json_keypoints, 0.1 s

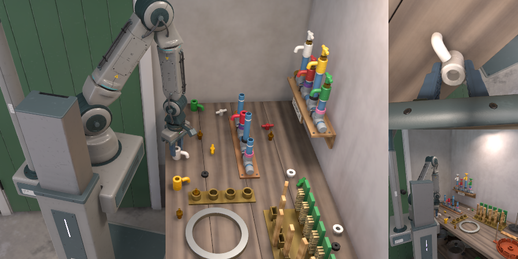R 238 -233 801, 0 0 -100, -89 45 0, 30. Base. Camera -893 -564 1898, 75 17 -64, 23 -97 1
{"arm": {"points": [237.5, -232.9, 921.0, 260.4, -244.1, 801.1, 215.6, -221.6, 800.9]}, "base": [0.0, 0.0, 0.000]}

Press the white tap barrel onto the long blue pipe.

{"arm": {"points": [246.0, -240.9, 942.0, 256.1, -243.9, 822.0, 237.1, -237.7, 821.9]}}
